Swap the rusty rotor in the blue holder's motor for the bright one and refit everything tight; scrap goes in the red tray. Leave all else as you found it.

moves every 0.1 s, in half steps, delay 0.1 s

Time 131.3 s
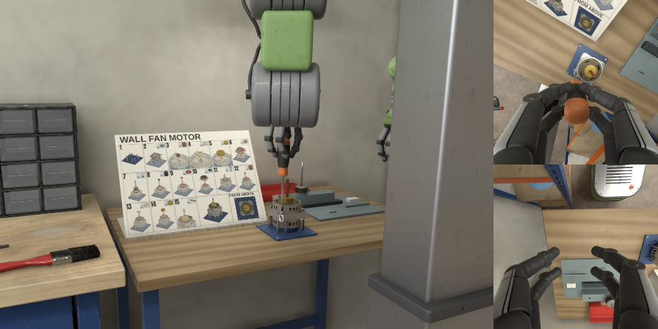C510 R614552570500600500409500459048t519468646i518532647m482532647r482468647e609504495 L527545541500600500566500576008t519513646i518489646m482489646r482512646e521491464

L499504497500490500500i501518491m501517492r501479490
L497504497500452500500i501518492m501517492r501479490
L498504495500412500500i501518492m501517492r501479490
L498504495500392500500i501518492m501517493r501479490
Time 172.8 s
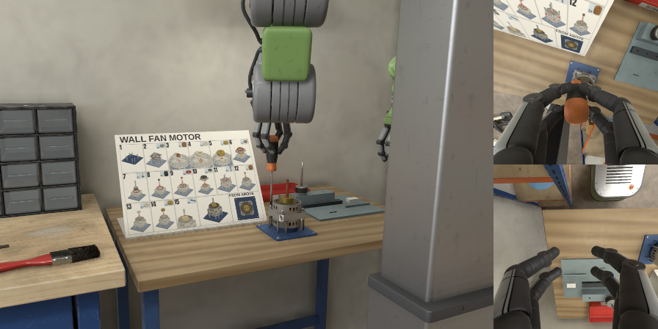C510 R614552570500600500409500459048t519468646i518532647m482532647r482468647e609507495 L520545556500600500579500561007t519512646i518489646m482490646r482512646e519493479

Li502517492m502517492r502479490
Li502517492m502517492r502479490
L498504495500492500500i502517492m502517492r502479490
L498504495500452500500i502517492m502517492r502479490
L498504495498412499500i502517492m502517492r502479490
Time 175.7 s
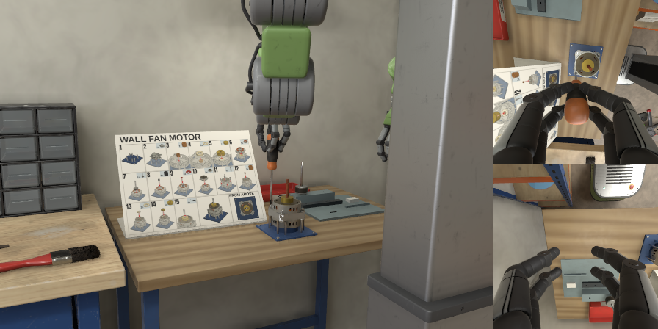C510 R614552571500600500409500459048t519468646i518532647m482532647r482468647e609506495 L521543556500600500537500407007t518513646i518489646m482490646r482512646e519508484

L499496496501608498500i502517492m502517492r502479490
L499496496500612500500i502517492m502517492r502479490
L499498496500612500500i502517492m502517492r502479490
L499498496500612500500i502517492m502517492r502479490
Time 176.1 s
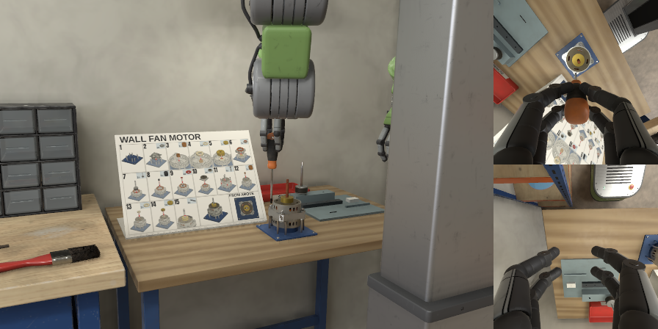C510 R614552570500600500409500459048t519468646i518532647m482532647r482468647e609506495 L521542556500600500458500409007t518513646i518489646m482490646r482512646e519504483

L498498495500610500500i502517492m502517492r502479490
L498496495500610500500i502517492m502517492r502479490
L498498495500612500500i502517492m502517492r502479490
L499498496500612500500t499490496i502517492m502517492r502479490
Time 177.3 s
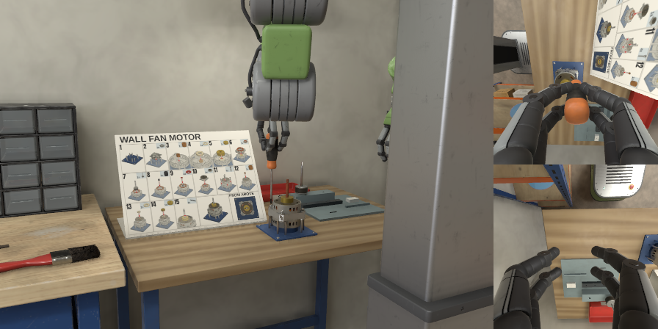C510 R614552570500600500409500459048t519468646i518532647m482532647r482468647e609506495 L520543556500600500478500598007t518513646i518489646m482490646r482512646e519492480

L497498497500610500500i502517492m502517492r502479490
L499498497501612498500i502517492m502517492r502479490
L499496497501612498500i502517492m502517492r502479490
L499498497502610501500i502517492m502517492r502479490
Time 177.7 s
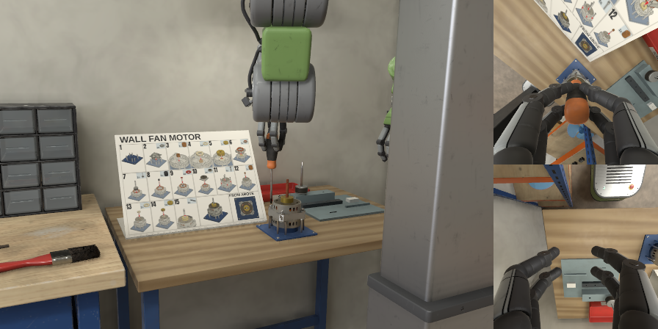C510 R614552571500600500409500459048t519468646i518532647m482532647r482468647e609507495 L520543556500600500557500582007t518513646i518489646m482490646r482512646e518490479

L499500497502598501500i502517492m502517492r502479490
L499504497500580500500i502517492m502517492r502479490
L499508497500546500500i502517492m502517492r502479490
L499512497500512500500i502517492m502517492r502479490
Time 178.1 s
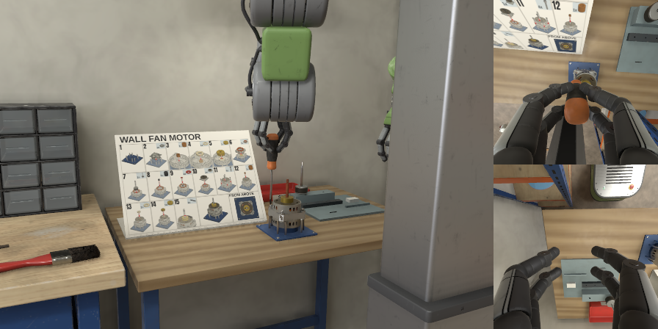C510 R614552570500600500409500459048t519468646i518532647m482532647r482468647e609507495 L520544556500600500592500538007t518513646i518489646m482490646r482512646e519488479

L499510496500472500500i502517492m502517492r502479490
L499504496500446500500i502517492m502517492r502479490
L498504495500456500500i502517492m502517492r502479490
Li502517492m502517492r502479490
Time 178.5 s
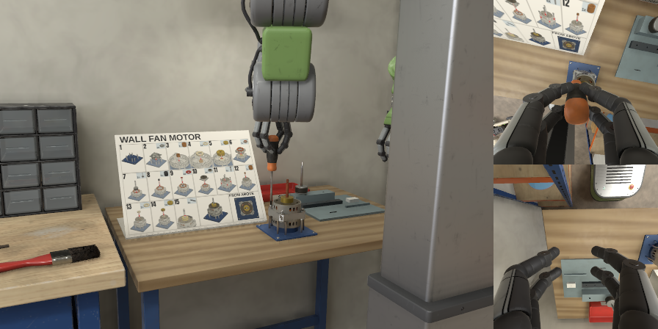C510 R614552570500600500409500459048t519468646i518532647m482532647r482468647e609507495 L520544556500600500580500560007t518513646i518489646m482490646r482512646e519490479

Li502517492m502517492r502479490
L499504496i502517492m502517492r502479490
L499504496500490500500i502517492m502517492r502479490
L499504496500452500500i502517492m502517492r502479490
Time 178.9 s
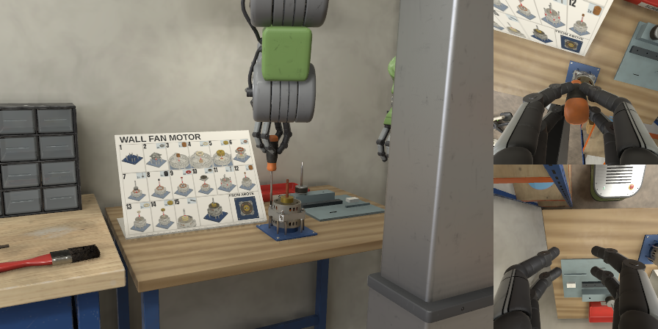C510 R614552571500600500409500459048t519468646i518532647m482532647r482468647e609507495 L520544556500600500578500563007t518513646i518489646m482490646r482512646e518490479

L498504495500412500500i502517492m502517492r502479490
L498504495500390500500i502517492m502517492r502479490
L498504495498386499500i502517492m502517492r502479490
L498504495498386499500i502517492m502517492r502479490
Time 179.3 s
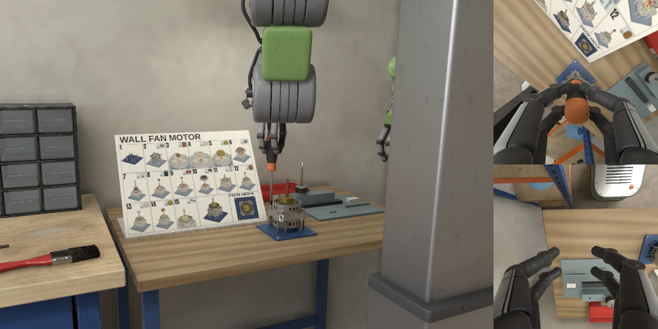C510 R614552570500600500409500459048t519468646i518532647m482532647r482468647e609507495 L520544556500600500518500598007t518513646i518489646m482490646r482512646e518494480

L499504496500386500500i502517492m502517492r502479490
L500504494500384500500i502517492m502517492r502479490
L500504494500384500500i502517492m502517492r502479490
L499504496498386499500i502517493m502517492r502479490
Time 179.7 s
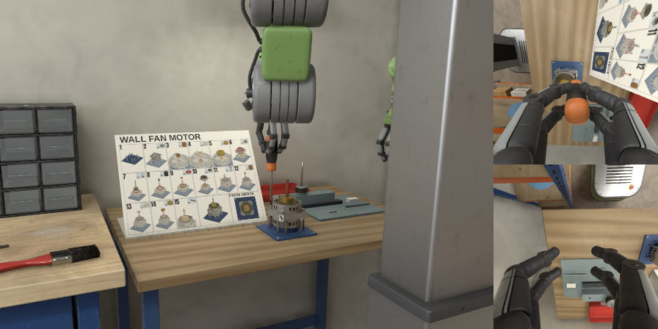C510 R614552570500600500409500459048t519468646i518532647m482532647r482468647e609507495 L520544556500600501439499579007t518513646i518489646m482490646r482512646e518500480

L499504496498386499500i502517493m502517492r502479490
L499504496500386500500i502517492m502517492r502479490
L499504496500386500500i502517492m502517492r502479490
L499504496498386499500i502517492m502517492r502479490
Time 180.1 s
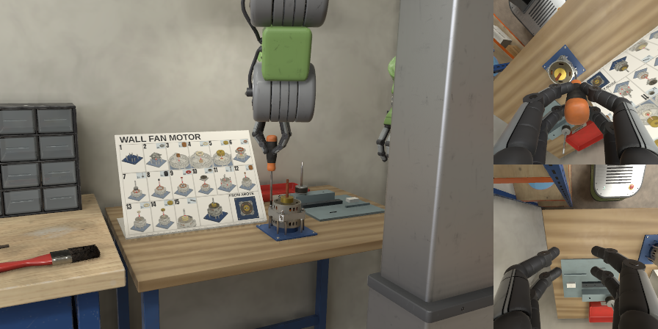C510 R614552570500600500409500459048t519468646i518532647m482532647r482468647e609507495 L520544556500600501400500509007t518513646i518489646m482490646r482512646e519504481

L499504497498384499500i502517492m502517492r502479490e500508506
L501504498500384500500i502517492m502517492r502479490e499502504
L499504496500386500500i502517492m502517492r502479490e500502500
L499504496500386500500i502517492m502517492r502479490e499504504
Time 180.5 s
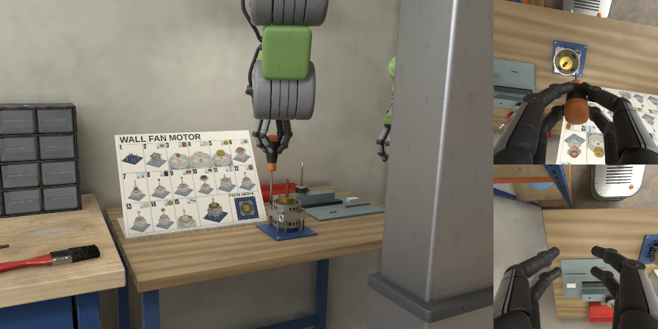C510 R614552570500600500409500459048t519468646i518532647m482532647r482468647e609506495 L521544556500600500426500432007t518513646i518489646m482490646r482512646e519505482

L499504497500386500500i502517492m502517492r502479490e499502502
L499504497500386500500i502517492m502517492r502479490e499502504
L499504497500386500500i502517492m502517492r502479490e499502502
L497504497500386500500i502517492m502517492r502479490e499504502
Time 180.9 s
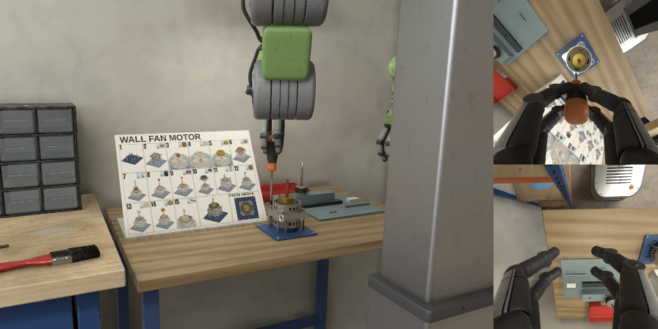C510 R614552570500600500409500459048t519468646i518532647m482532647r482468647e609507495 L521544556500600500500500400007t518513646i518489646m482490646r482512646e519505483

L497502497500392500500i502517492m502517492r502479490
L498494495500430500500i502517492m502517492r502479490
L499486496500480500500i502517492m502517492r502479490
L499486496500540500500i502517492m502517492r502479490
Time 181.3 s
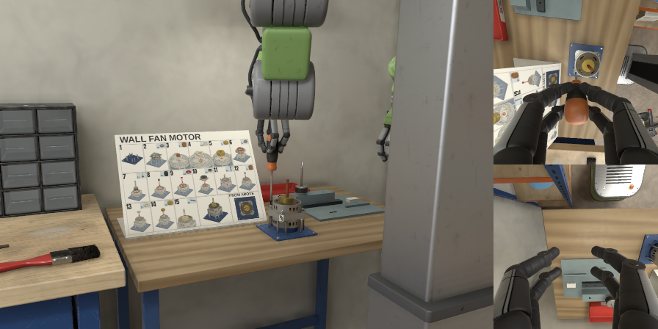C510 R614552571500600500409500459048t519468646i518532647m482532647r482468647e609507495 L520543556500600500547500412007t518513646i518489646m482490646r482512646e519505483

L499492496500588500500i502517492m502517492r502479490
L500498494501608498500i502517492m502517492r502479490
L499496496501612498500i502517492m502517492r502479490e500476494
L499496496500612500500i502517492m502517492r502479490
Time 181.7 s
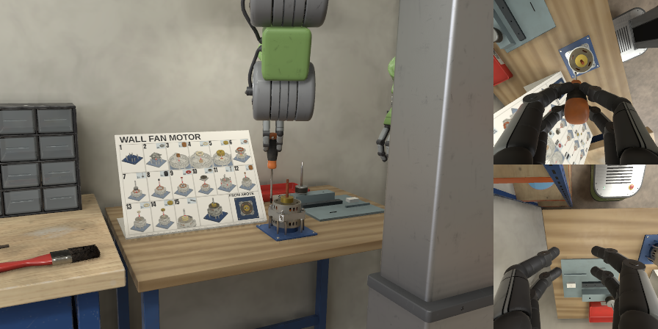C510 R614552570500600500409500459048t519468646i518532647m482532647r482468647e609506495 L520542556500600500477500403007t518513646i518489646m482490646r482512646e519501482

L499498496500612500500i502517492m502517492r502479490
L499502496500612500500i502517492m502517492r502479490
L499496497502612501500i502517492m502517492r502479490
L499498496500612500500i502517492m502517492r502479490
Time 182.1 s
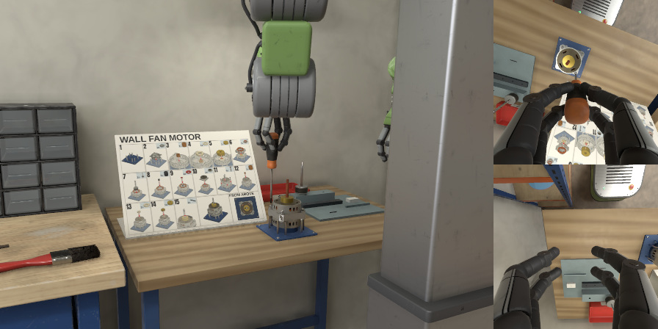C510 R614552571500600500409500459048t519468646i518532647m482532647r482468647e609506495 L520542556500600500413500451007t518513646i518489646m482490646r482512646e519497480

L498498495500612500500i502517492m502517492r502479490
L498498495500610500500i502517492m502517492r502479490
L498498495500610500500i502517492m502517492r502479490
L499498497500612500500i502517492m502517492r502479490e499490504
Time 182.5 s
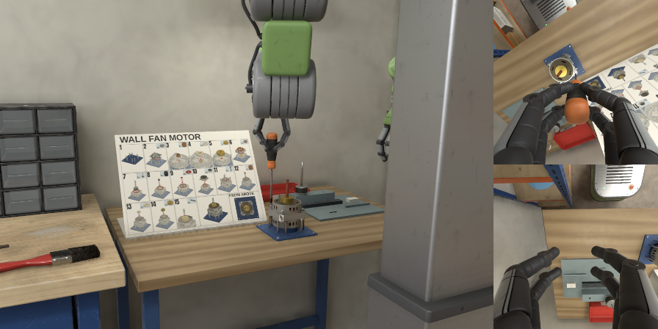C510 R614552571500600500409500459048t519468646i518532647m482532647r482468647e609506495 L520542556500600500405500531007t518513646i518489646m482490646r482512646e519493479

L499498497500612500500i502517492m502517492r502479490
L497498497500612500500i502517492m502517492r502479490e498502506
L497496497500612500500i502517492m502517492r502479490
L499498497500612500500i502517492m502517492r502479490e499502504
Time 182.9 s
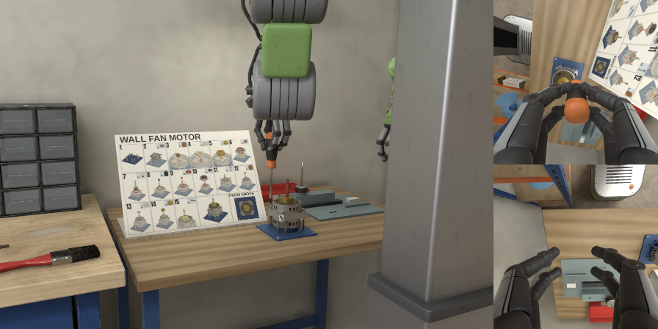C510 R614552571500600500409500459048t519468646i518532647m482532647r482468647e609507495 L520543556500600500459500591007t518513646i518489646m482490646r482512646e519493479

L499496497501612498500i502517493m502517492r502479490e499502504
L499500497500612500500i502517493m502517492r502479490
L499496497500612500500i502517492m502517492r502479490
L499498497500612500500i502517492m502517492r502479490
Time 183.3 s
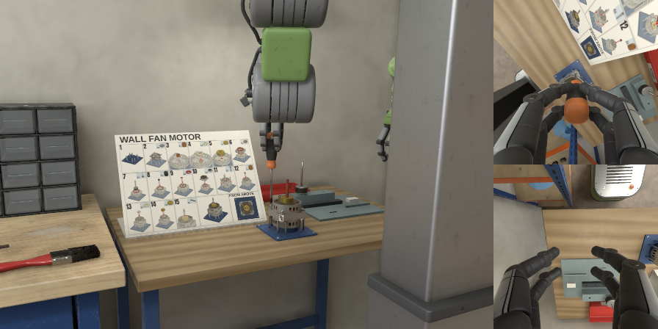C510 R614552571500600500409500459048t519468646i518532647m482532647r482468647e609507495 L520543556500600500539501592008t518513646i518489646m482490646r482512646e519491480

L499498497501610498500i502517492m502517492r502479490
L499500497501598498500i502517492m502517492r502479490
L499502497502580501500i502517492m502517492r502479490
L499510496500546500500i502517492m502517492r502479490
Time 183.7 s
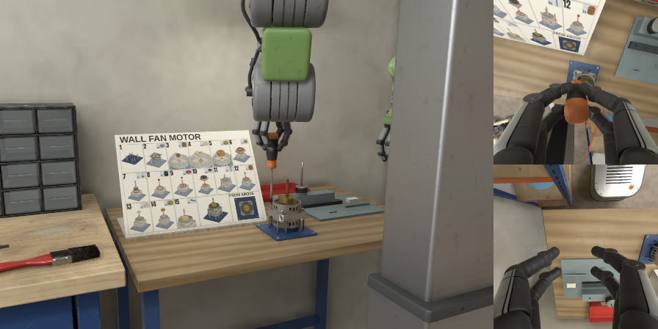C510 R614552571500600500409500459048t519468646i518532647m482532647r482468647e609507495 L520543556500600500590500543007t518513646i518489646m482490646r482512646e518488479

L499514496500512500500i502517492m502517492r502479490
L499508497500472500500i502517492m502517492r502479490
L498504495500446500500i502517492m502517492r502479490
L498504495500456500500i502517492m502517492r502479490
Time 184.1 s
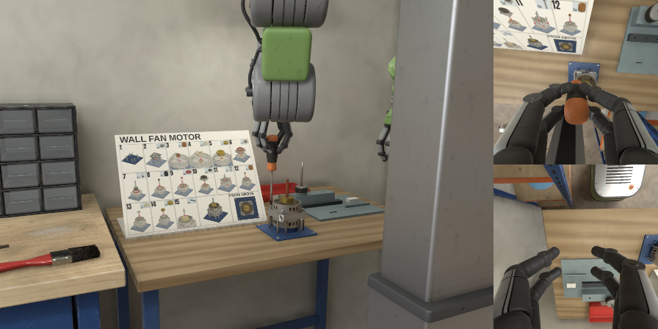C510 R614552570500600500409500459048t519468646i518532647m482532647r482468647e609507495 L520544556500600500584500554007t518513646i518489646m482490646r482512646e518489479

Li502517492m502517492r502479490
Li502517492m502517492r502479490
Li502517492m502517492r502479490
L499504497500490500500i502517492m502517492r502479490
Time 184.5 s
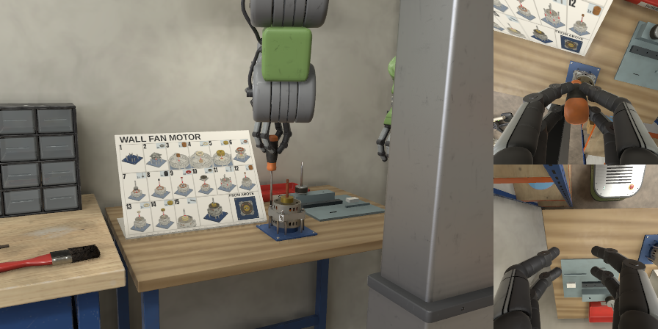C510 R614552570500600500409500459048t519468646i518532647m482532647r482468647e609507495 L520544556500600500580500560007t518513646i518489646m482490646r482512646e518490479

L499504496500452500500i502517492m502517492r502479490
L499504496500412500500i502517492m502517492r502479490
L498504495500390500500i502517492m502517492r502479490
L498504495500386500500i502517492m502517492r502479490
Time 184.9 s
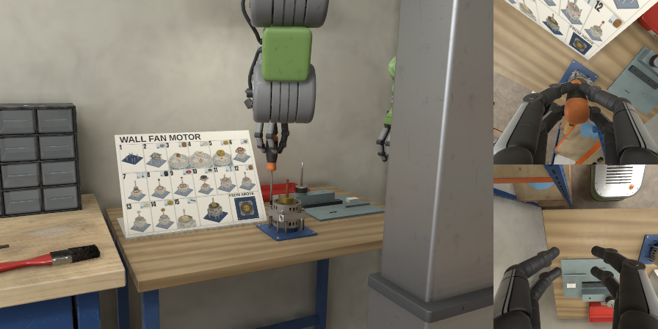C510 R614552570500600500409500459048t519468646i518532647m482532647r482468647e609507495 L520544556500600500538500592007t518513646i518489646m482490646r482512646e518493479

L499504496498386499500i502517492m502517492r502479490
L499504496498386499500i502517492m502517492r502479490
L499504496500384500500i502517492m502517492r502479490
L499504496500384500500i502517492m502517492r502479490
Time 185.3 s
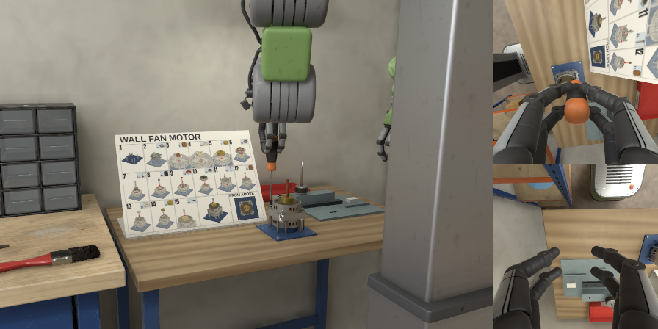C510 R614552570500600500409500459048t519468646i518532647m482532647r482468647e609507495 L520544556500600500458500591007t518513646i518489646m482490646r482512646e518498480

L500504494500386500500i502517492m502517492r502479490
L499504496500386500500i502517492m502517492r502479490
L499504496498386499500i502517492m502517492r502479490
L499504496498386499500i502517492m502517492r502479490
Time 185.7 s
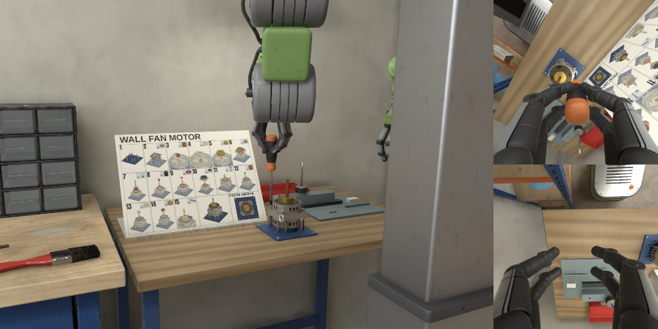C510 R614552570500600500409500459048t519468646i518532647m482532647r482468647e609507495 L520544556500600500405500530007t518513646i518489646m482490646r482512646e519502481

L499504496500386500500i502517492m502517492r502479490
L501504496500384500500i502517492m502517492r502479490e501510504
L501504498500384500500i502517492m502517492r502479490e499502504
L499504497500386500500i502517492m502517492r502479490e499500502
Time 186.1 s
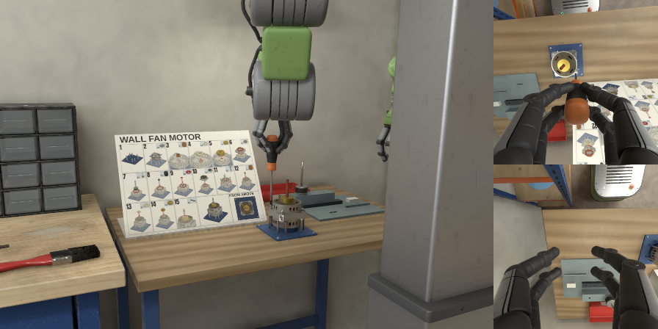C510 R614552571500600500409500459048t519468646i518532647m482532647r482468647e609506495 L521544556500600500414500449007t518513646i518489646m482490646r482512646e519504482

L499504497500386500500i502517492m502517492r502479490
L499504497500386500500i502517492m502517492r502479490
L499504497500386500500i502517492m502517492r502479490
L497504497500384500500i502517492m502517492r502479490
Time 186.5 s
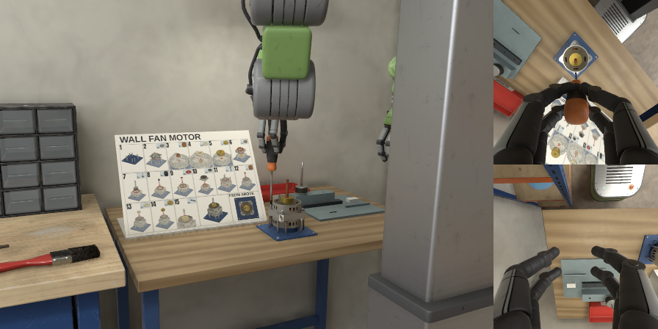C510 R614552570500600500409500459048t519468646i518532647m482532647r482468647e609506495 L521544556500600500478500402007t518513646i518489646m482490646r482512646e519507483

L498504495500384500500i502517492m502517492r502479490
L498502495500394500500i502517492m502517492r502479490
L499494496500432500500i502517492m502517492r502479490
L499486496500480500500i502517492m502517492r502479490
